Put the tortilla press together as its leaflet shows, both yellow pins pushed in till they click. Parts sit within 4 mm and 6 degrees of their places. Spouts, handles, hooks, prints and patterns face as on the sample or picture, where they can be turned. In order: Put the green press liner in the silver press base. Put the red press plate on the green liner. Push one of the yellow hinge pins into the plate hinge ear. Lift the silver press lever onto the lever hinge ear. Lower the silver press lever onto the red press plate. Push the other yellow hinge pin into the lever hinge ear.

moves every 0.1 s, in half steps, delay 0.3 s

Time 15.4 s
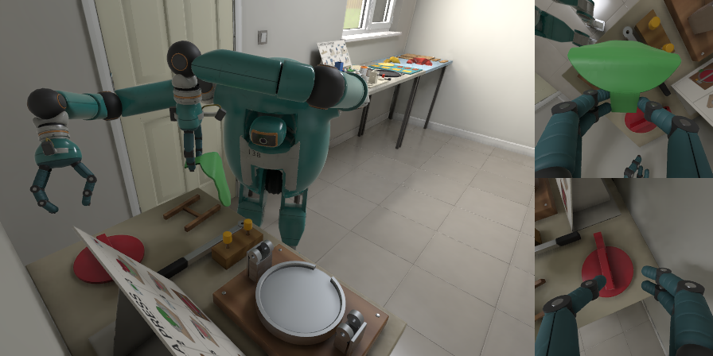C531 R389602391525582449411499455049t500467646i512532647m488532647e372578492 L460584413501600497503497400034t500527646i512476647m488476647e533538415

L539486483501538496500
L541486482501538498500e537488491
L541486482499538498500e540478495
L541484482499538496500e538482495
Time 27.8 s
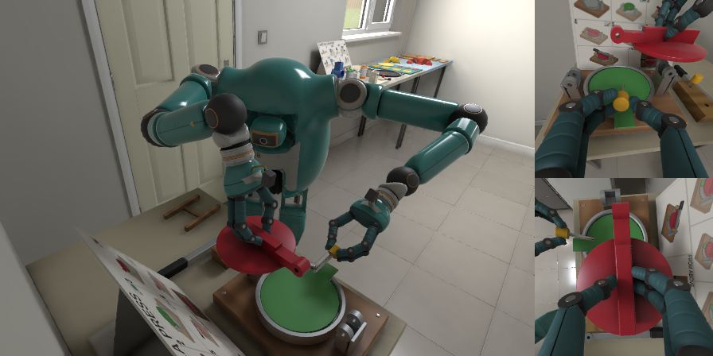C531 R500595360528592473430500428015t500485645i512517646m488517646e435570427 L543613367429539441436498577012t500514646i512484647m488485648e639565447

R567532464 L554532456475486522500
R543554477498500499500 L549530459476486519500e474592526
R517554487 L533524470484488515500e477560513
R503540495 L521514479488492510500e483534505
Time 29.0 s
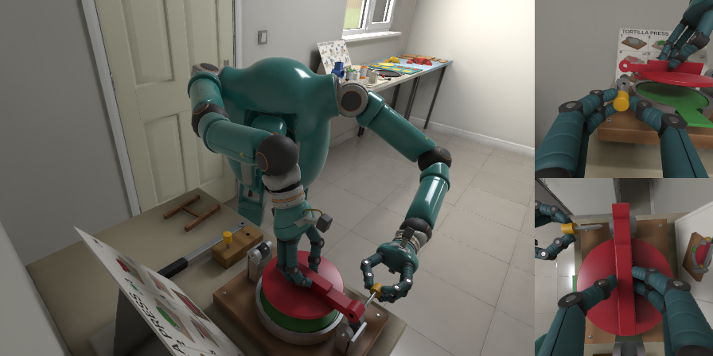C531 R521608348528592473431500427015t500485645i512517646m488517646e467565427 L560622352435501424424500565012t500514646i512484647m488485648e634602459

R501506502499502502500 L495500497t500468481i500526488m500527486e504482484
R500512500 L496500495501502498500
R501520502 L495500495
R498522501 L495498495
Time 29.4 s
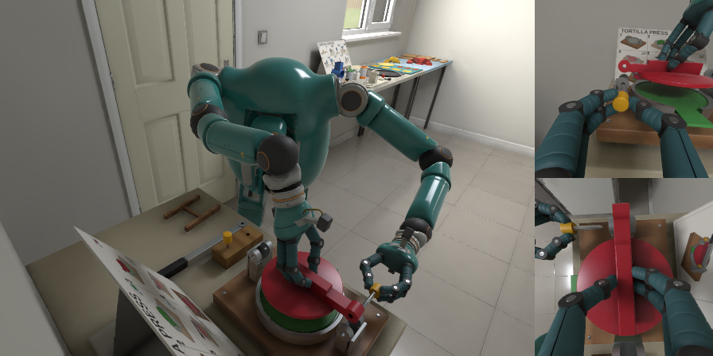C531 R521608348527592472431498428015t500485645i512517646m488517646e466565427 L560622351434502425425500566010t500512645i512484646m488486647e634601458

R499526502 L495500495
R501524502 L497500497502502499500
R500518500 L498500499
R500510500
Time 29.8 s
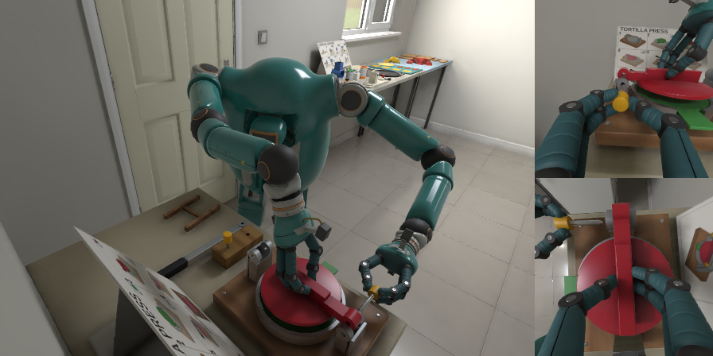C531 R521614348526592472431498428015t500485645i512517646m488517646e466568427 L559623350434503425425500566009t500512645i512485646m488487647e634599456

R501502502
hold
hold
R500496500
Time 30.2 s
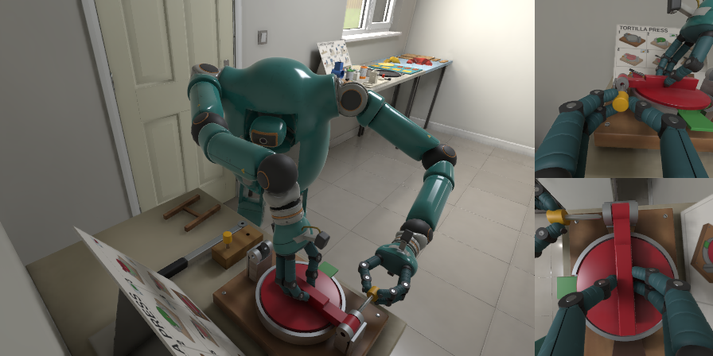C531 R521618348526592472431498428015t500485645i512517646m488517646e466571428 L558623350433504426426500567009t500512645i512485646m488487647e634598455

hold
hold
hold
hold
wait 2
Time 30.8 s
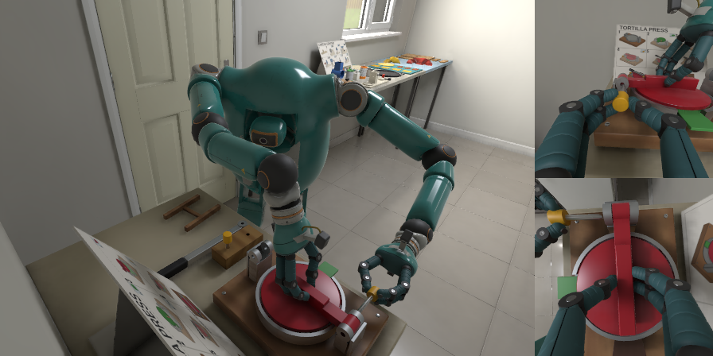C531 R521618348526592472431498428015t500485645i512517646m488517646e466570428 L558623350433504426426500567009t500512645i512485646m488487647e634598455

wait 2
R500500500t500520490i500483493m500483493 L498500499498496501500
Rt500505498i500496499m500496499 L497500497496492501500
Rt500499500i500501500m500501500 L496502495
Rt500498500i500502500m500502500 L493500491
Rt500497500i500503500m500503500 L488498487
R500498500t500494500i500505500m500505500 L485500485
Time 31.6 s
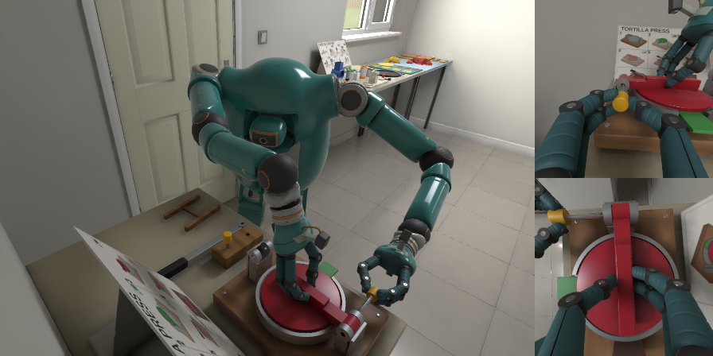C531 R521618348526592472431498428016t500484645i512518646m488518646e467570428 L558623349435502424424501565009t500512645i512485646m488487647e633602456

R500482500500498500500t500485500i500513500m500513500 L482500482
R499462502501494502500t500487500i500510500m500510500 L479498479
R488442508500486506500 L479498477
R475436513498480509500 L479500477
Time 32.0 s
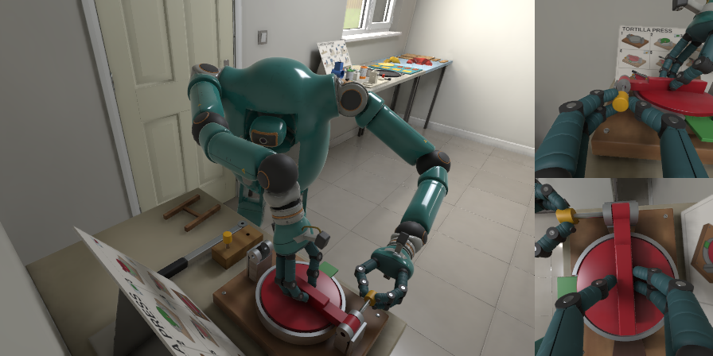C531 R521617348526592472431498428024t500481645i512521646m488521646e467570428 L556623347436502423423501564009t500512645i512485646m488487647e631604454

R462452519499472511500 L476500476
R455476525501468512500 L474498474
R449492525502466514500 L473498472
R449498527502466514500 L476498474
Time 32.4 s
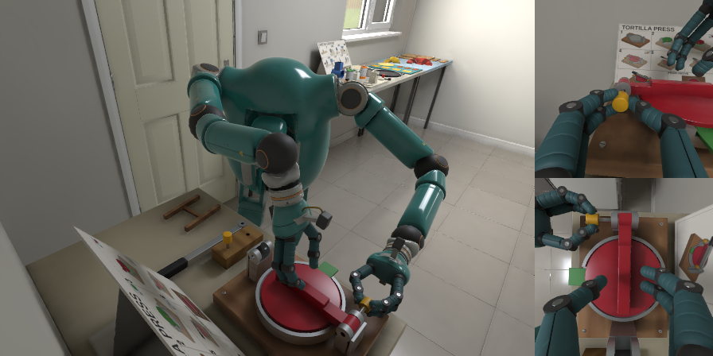C531 R519606350525593474438495422046t500468645i512531647m488531646e464565427 L552623343436502423423501564009t500512645i512484646m488486647e628605450

R450500529502466514500 L477498477
R450502529502466514500 L479498479
R449500527499466513500
R447502525501466512500
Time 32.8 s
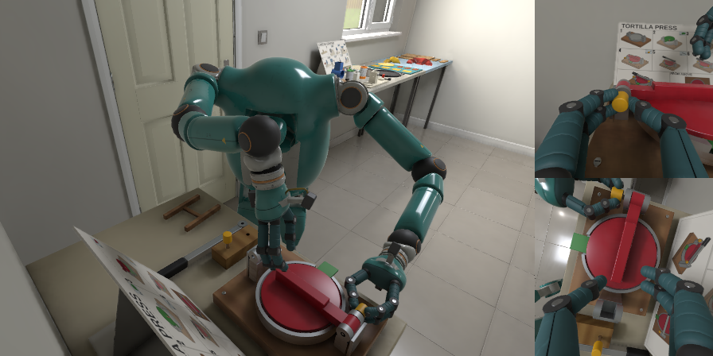C531 R509603356522596480460490409047t500468645i512531646m488531646e454566426 L549623339436502423423501564009t500512645i512484646m488486647e624605446

R447504525502466514500e454498505 L488498487
R449504525502466514500 L493498491
R449502525502466514500 L497498497
R449500527501466512500 L499498498
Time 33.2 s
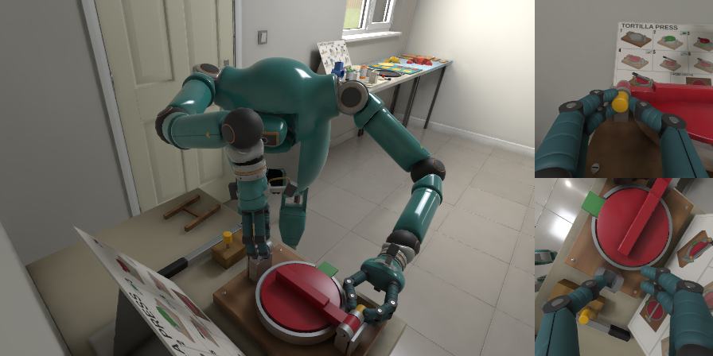C531 R498603363516597485485487402047t500468645i512531646m488531646e443568426 L548623339436502423423501564009t500512645i512484646m488487646e624606445

R450498529499466513500 L500498500
R451500531500466515500 L501498502
R452502530502466514500e454482513
R452502530502466514500e450472514
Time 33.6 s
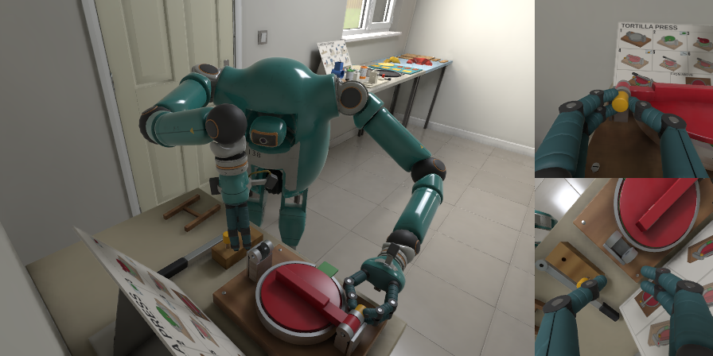C531 R487603369510599489512488402047t500468645i512531646m488531646e433568428 L548623339436502423423501564009t500512645i512484646m488487646e624605446

R452502530500468515500e449470517
R451512533502468514500e452480520
R451522533501466512500 L502500501
R455534534501466512500
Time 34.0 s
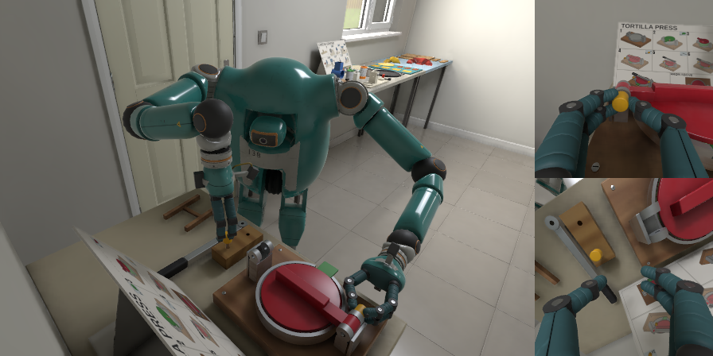C531 R476603376502600490538490408047t500468645i512531646m488531646e423565431 L548623339436502423423501564009t500512645i512484646m488487646e624605446

R459554532501470512500
R465562529499474511500
R475558522500482508500
R487540512501490504500
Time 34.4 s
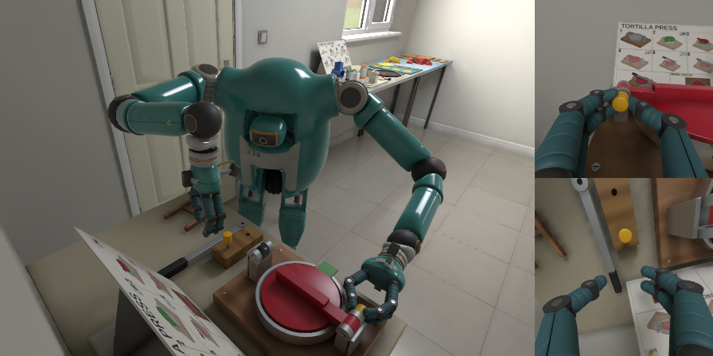C531 R466608383494599490561496421047t500468645i512531646m488531646e413564435 L548623339436502423423501564009t500512645i512484646m488487646e624605446

R495520505501496502500
hold
hold
R502500499
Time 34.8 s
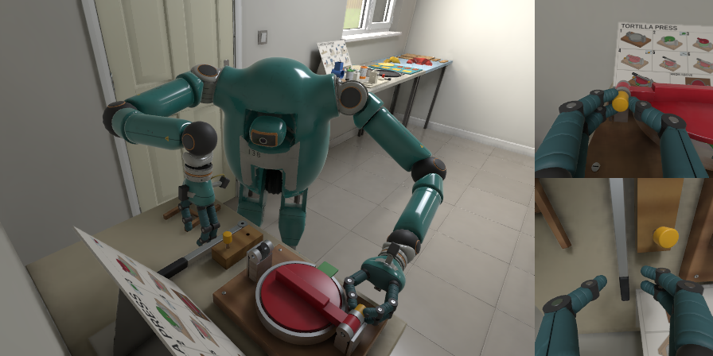C531 R460620388490599490572500430047t500468645i512531646m488531646e407570439 L548623339436502423423501564009t500512645i512484646m488487646e625605446

R502502499t500504500i500496500m500496500 Lt500476487i500519492m500520491
R499516498i500495500m500495500 L502500499t500491497i500507498m500507498
R497532497t500504500 L500500500t500501500i500499500m500499500
R497542497t500504500i500495500m500495500 Lt500502500i500498500m500498500
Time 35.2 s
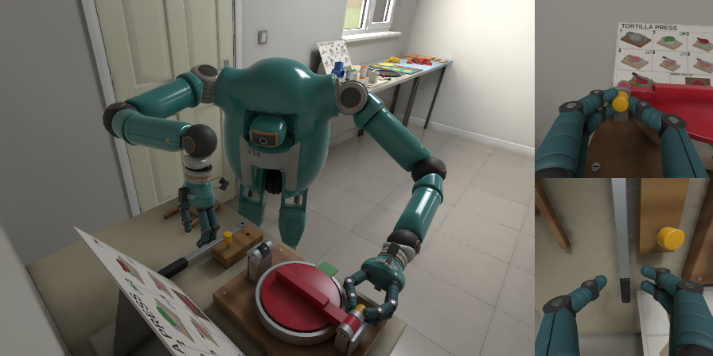C531 R460620388490599489572500430047t500468645i512531646m488531646e407570439 L548623339436502423423501564009t500512645i512484646m488487646e624605446

R496544495t500504500i500495500m500495500 L499500498t500503499i500497499m500497499
R496540495t500504500i500495500m500495500 Lt500503500i500496500m500496500
R496536495t500504500i500495500m500495500 L500500500t500514500i500487500m500487500
R498526499t500504500i500495500m500495500 L507500509t500516500i500486500m500485500
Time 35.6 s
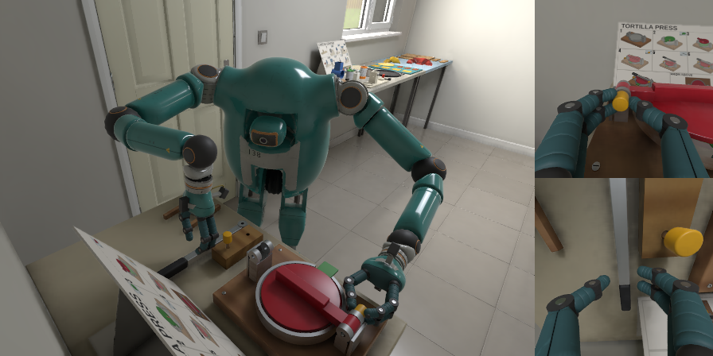C531 R460627387489599490572500431036t500473645i512525646m488526646e407573439 L548623339436502423423501564014t500515645i512482647m488484647e624605446

R498516499t500504500i500495500m500495500 L515500516t500512500i500492500m500490500
R499506498t500504500i500495500m500495500 L521500523i500498500
Rt500504500i500495500m500495500 L524500524
Rt500504500i500495500m500495500 L521500521
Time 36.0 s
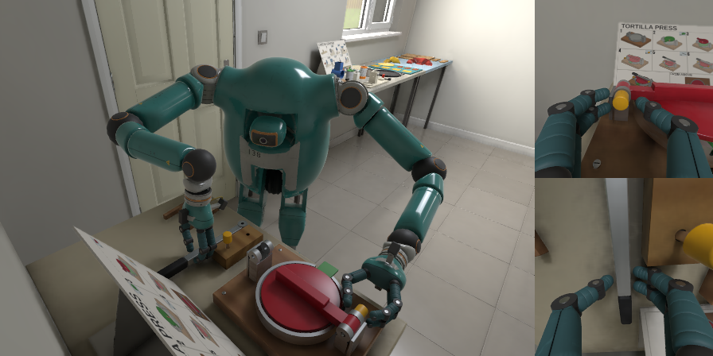C531 R459634386489599490572500431025t500477645i512520646m488520646e408577440 L549623340436502423423501564039t500528645i512471646m488473647e625605447

Rt500504500i500495500m500495500 L515500516
Rt500506498i500495498m500496498 L507500509
Rt500518492i500486494m500486494
Rt500529484i500478489m500478489
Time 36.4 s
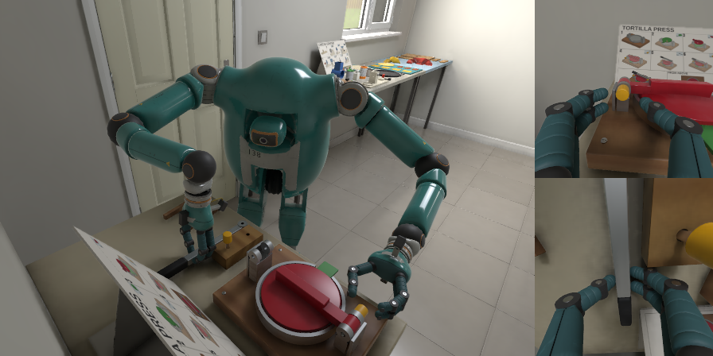C531 R459635386489599489572500431017t500481646i512515647m488515647e408577440 L554623345436502423423501564043t500530645i512471646m488471647e630604452

Rt500531482i500476488m500476488
R500496500i500475488m500475488 L501498502502500501500
R500476500499498498500 L499492504507500502500
R500452500499496496500t500529484 L498482509515498502500
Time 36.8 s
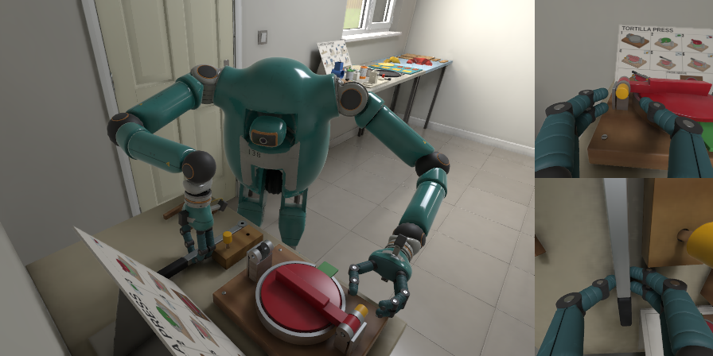C531 R459635386489599489572500431014t500483645i512514646m488514646e408578440 L554623345436502423423501564043t500530645i512471646m488471647e630604452

R500428500498494494500e487458499 L496468516524496504500
R502414501500492492500 L494462523533496505500
R515408494497486488500 L491458526535496507500
R528416488496480485500 L491458526535496507500
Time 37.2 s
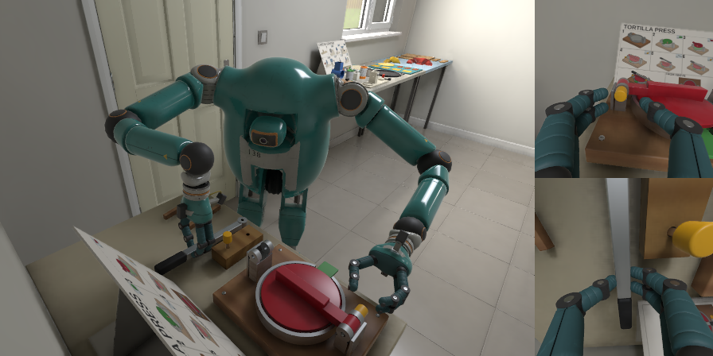C531 R459628386491599489573499432013t500484644i512514646m488514646e407575440 L554620347437507423423494563043t500530645i512471646m488471647e631602453

R543434484496476478500 L489460526537498506500e516458491
R554450478495474474500 L487458527537498506500e516448485
R561466474493472475500 L484458525537496506500e509452481
R561474474493472475500 L482462526537496506500e505456480
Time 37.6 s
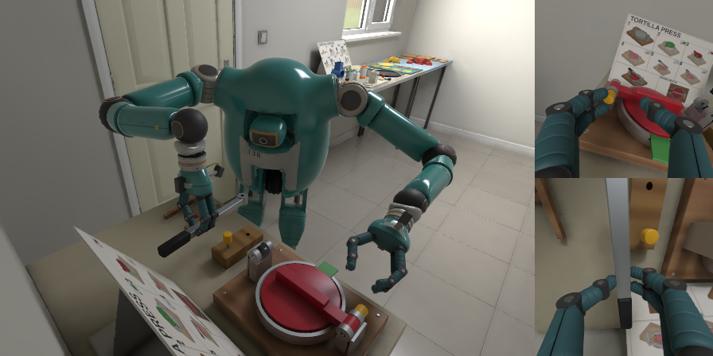C531 R463610384503599486580489441013t500484644i512514646m488514646e405567440 L552612352438524425421475556043t500530645i512471646m488471647e634598455

R561476474493472475500 L480460526535496507500
R561476474492472473500 L479462527537496506500
R562478476492472473500 L475464528537496506500
R561478474493472475500 L473464529537498506500
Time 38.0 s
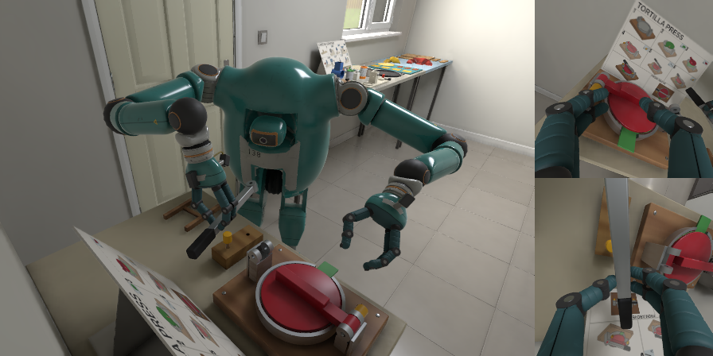C531 R477603379524596484587471460013t500484644i512514646m488514646e409566438 L549603358439541432421457544043t500530645i512471646m488471647e637588451

R561478474493472475500 L469466530537498506500
R563476474493474475500 L467466530535496507500
R563476474493474475500 L463468531535496507500
R561476474493472475500 L462468534537496506500
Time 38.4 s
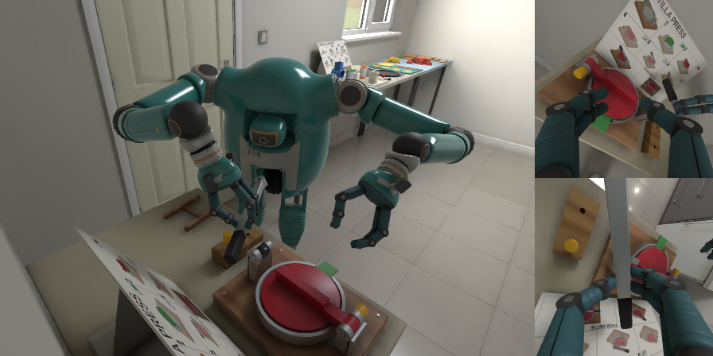C531 R491598373545588486586453481013t500484644i512514646m488514646e416570434 L543595364439555444423443528043t500530645i512471646m488471647e635581445

R559478475493474475500 L459470532537496506500
R554480476493476477500 L457470533537496506500
R541486482495482483500 L457472533535498507500
R528490488497488488500 L463474529531498506500
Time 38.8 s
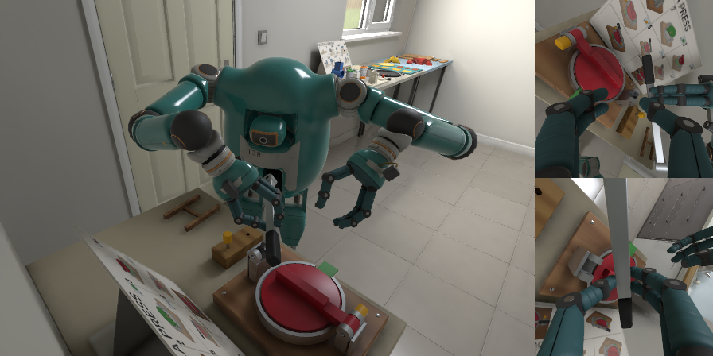C531 R505593368563577493578437501013t500484644i512514646m488514646e426572430 L535588372438566458425434508043t500530645i512471646m488471647e631576437

R515492494498494494500 L469480523524498504500
L479486514517498501500
L490494507
R498500501500500500500 L499498502502500501500
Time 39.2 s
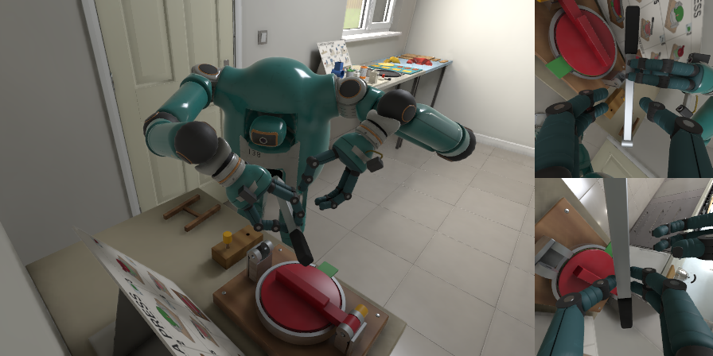C531 R513590364572569500569428512013t500484644i512514646m488514646e437571428 L527583379436572473428431490043t500530645i512471646m488471647e624574429

hold
hold
L491512496497500503500t500496500i500504500m500505500
L479524493495500504500t500495500
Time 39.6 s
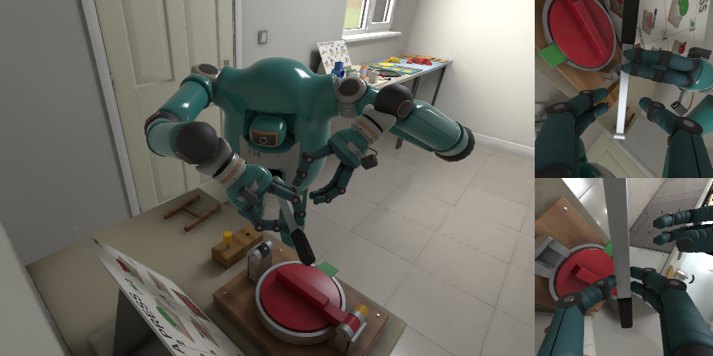C531 R513590364572569500569428513013t500484644i512514646m488514646e437571428 L525581380435573477429432485043t500530645i512471646m488471647e621573426

R500500500 L475532493497502503500i500505500m500505500
Ri500475487 L473530491497502503500t500495500i500504500m500505500
L474528491497502503500t500495500i500504500m500505500
L477524492t500495500i500504500m500505500
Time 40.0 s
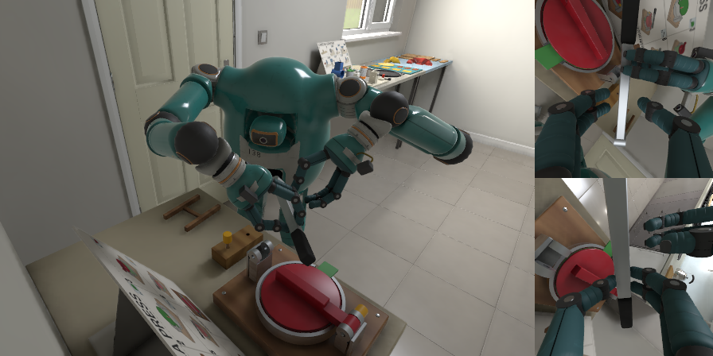C531 R513590364572569500569428513013t500484644i512514646m488514646e437571428 L521586379434571476430430487035t500526645i512474646m488475647e620576426

L484518494t500495500i500504500m500505500
L489512497t500495500i500504500m500505500
Lt500495500i500504500m500505500
Lt500495500i500504500m500505500
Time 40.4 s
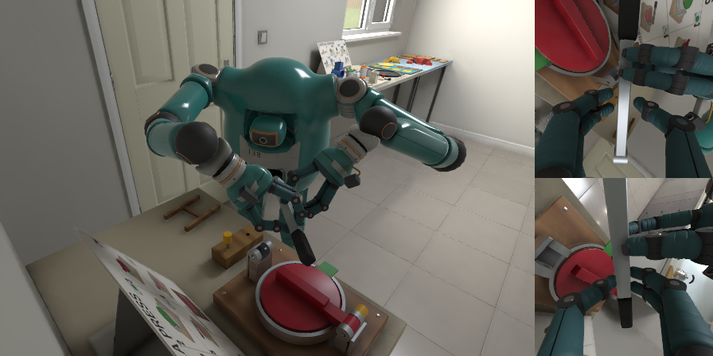C531 R513590364572569500569428513013t500484644i512514646m488514646e437571428 L516591377432570476431429489024t500521645i512479646m488480647e617580424

Lt500495500i500504500m500505500
Lt500501500i500504500m500501500
Li500504500
L499500498t500497499i500501500m500503499
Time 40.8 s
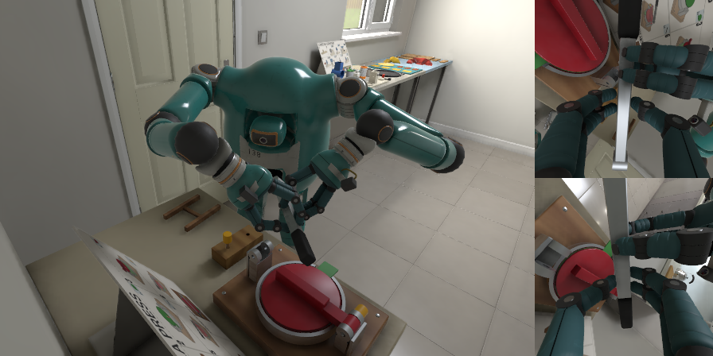C531 R513590364572569500569428513013t500484644i512514646m488514646e437571428 L516592377432570476431429489016t500517646i512483646m488484647e616580424

Lt500484494i500508497m500512496
Lt500472487i500517493m500521491
R501500502t500522490i500480491m500481492 Lt500467480i500524488m500527486
Rt500508497i500493497m500493497 Lt500468481m500527486
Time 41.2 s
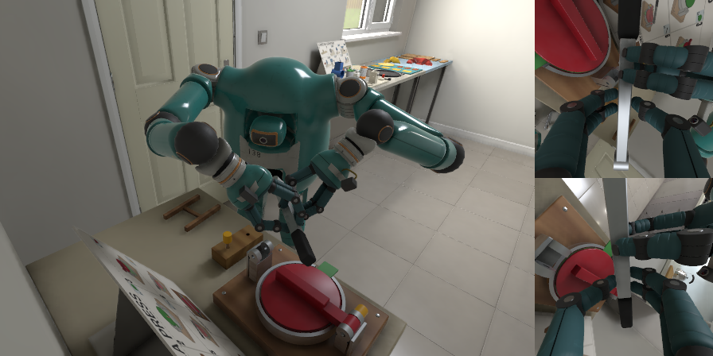C531 R513590364572569500569428513013t500484644i512514646m488514646e437571428 L516592377432570476431429489015t500517646i512485647m488485647e616580424

R500502500t500499500i500501500m500501500 Li500524488m500528486
Rt500498500i500502500m500502500
Rt500497500i500503500m500503500
Rt500497500i500504500m500504500
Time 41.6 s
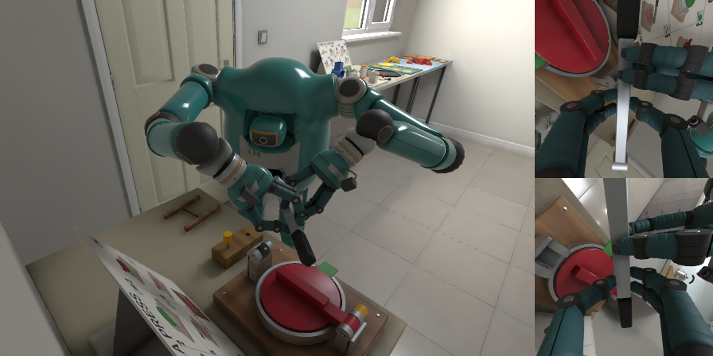C531 R514591364572569500569428513015t500483644i512514647m488515646e437571428 L516592377433570476431429489011t500514645i512485646m488485647e616580424

R496498501t500488500i500513500m500512500
R484484501
R467470501t500493501i500509500
R443458506502504499500 L501498502498500501500
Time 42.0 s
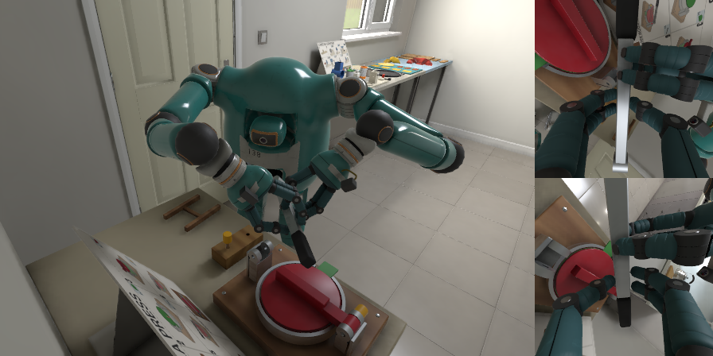C531 R513590364572569500569428513026t500477645i512520647m488520646e437571428 L516592377433570476431429489011t500514645i512485646m488485647e616580424

R423456514504508501500e435484512 L500498500
R411474530509514502500e412500525 L501500496503494495500
R406498543513520501500 L502502487505490490500
R405510548513524501500 L502504479508486483500
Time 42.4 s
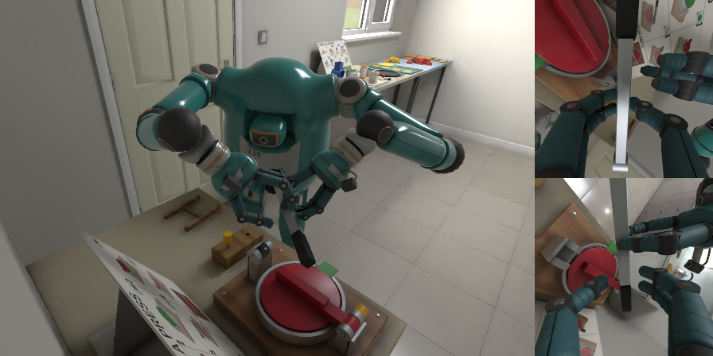C531 R504584365572569499569428510042t500470646i512529647m488528646e433569428 L516592377432569475431429489011t500514645i512485646m488485647e616580424

R408514549515526500500 L502508472512482478500
R409516551515526500500 L503508468514480477500
R407518552515526502500 L503510468514478475500
R408516549515526502500 L503510468514478475500
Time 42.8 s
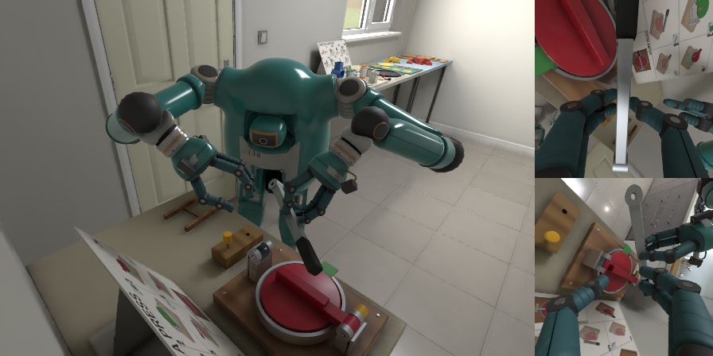C531 R484583374571570493570429494042t500470646i512529647m488528646e412572436 L516593373441577474426436480011t500514645i512485646m488485647e614578421

R408516549515526500500e428500575 L505510467514478475500
R408516549516526499500 L505510467514478475500
R408516549515526502500 L503510468514478475500
R414516547515524502500 L503512468514480475500
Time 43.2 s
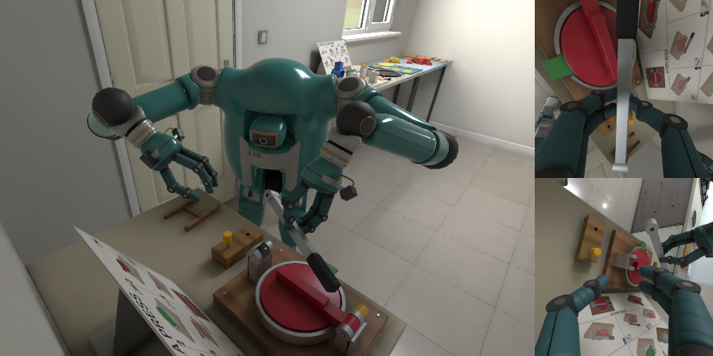C531 R464587385568572486567431472042t500470646i512529647m488528646e394576450 L518596366460588475421453461011t500514645i512485646m488485647e604572414

R423514543513522501500 L505510467513480473500
R440510532511516501500 L505510465511478474500
R459506522506510500500 L503510466512478476500
R480504512504506501500 L504512470512480478500
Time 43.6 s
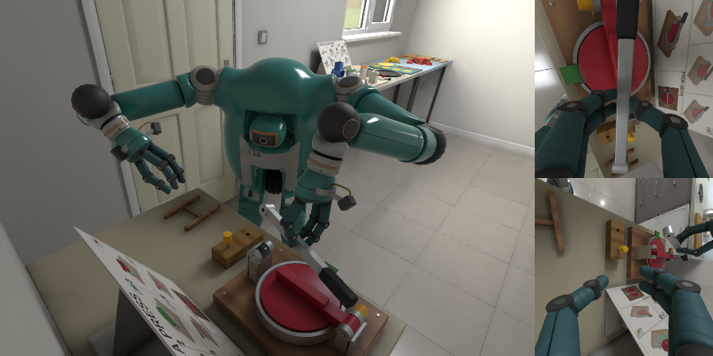C531 R445590395565574481559435452042t500470646i512529647m488528646e381575468 L519599359481596481421474444011t500514645i512485646m488485647e592567409

R495502504 L504510472510482478500
R500500500500500500500 L502506479508486483500
L500502485505492490500
L500500494503496495500t500470482i500525487
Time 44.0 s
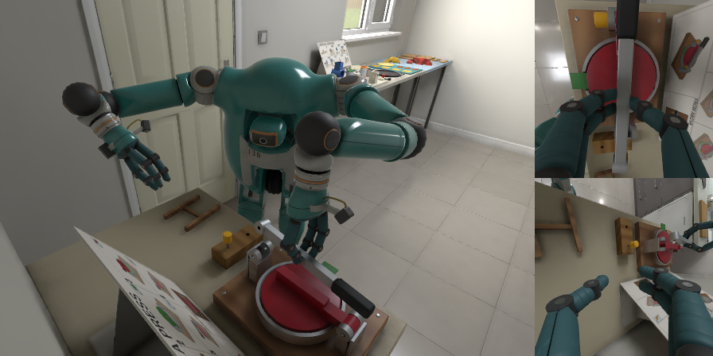C531 R437592399563575479556438445042t500470646i512529647m488528646e376574477 L521601353501599489428493431011t500514645i512485646m488485647e578562405

R502498499
hold
hold
L500500500498500494500
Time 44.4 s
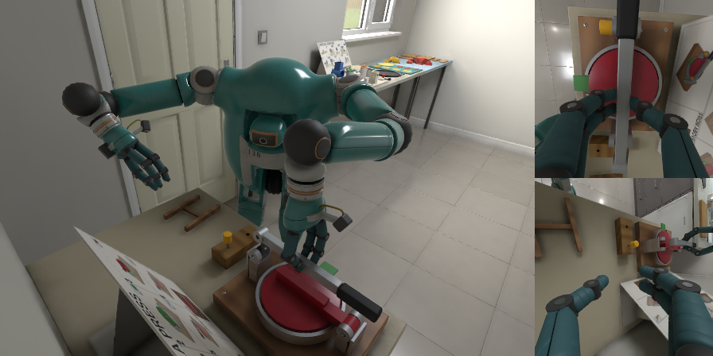C531 R437591399563575479556438445042t500470646i512529647m488528646e376574477 L521602350509599493432501426011t500514645i512485646m488486647e569559405

L500502500499500490500
L498508501
L500514500
L502524499
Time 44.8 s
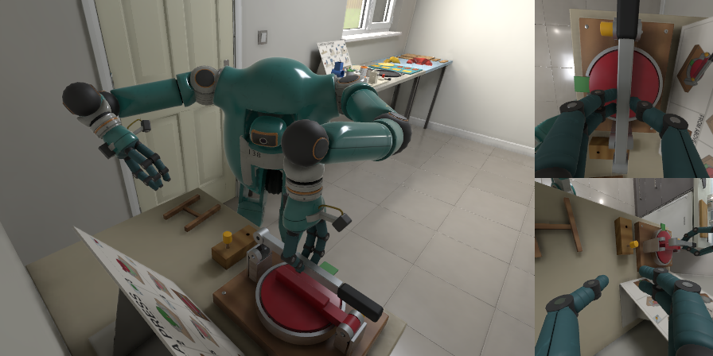C531 R438591399563575479556438445042t500470646i512529647m488528646e376574477 L522602350511599493432502426011t500514645i512485646m488486647e569559405

L500530500
L498532501
L498528501
L500522500
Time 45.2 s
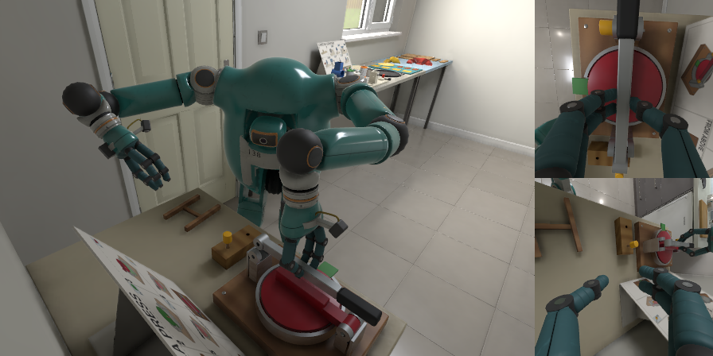C531 R438591399563575479556438445042t500470646i512529647m488528646e376574477 L522607350513599493432504427011t500514645i512485646m488486647e568562405

L500514500
L500506500
hold
hold
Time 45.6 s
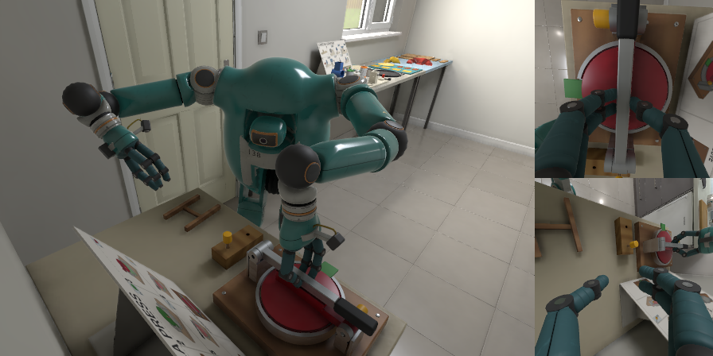C531 R438591399563575479556438445042t500470646i512529647m488528646e376574477 L521612350513599493432504427011t500514645i512485646m488486647e568564405

hold
Lt500477488i500519491m500522490
L500504500t500492497i500507498m500508498
Lt500501500i500499500m500499500
Lt500502500i500498500m500498500
L500504500t500503500i500497500m500497500
L500500500t500504500i500496500m500496500
L500476500500502500500t500513500i500488500m500488500
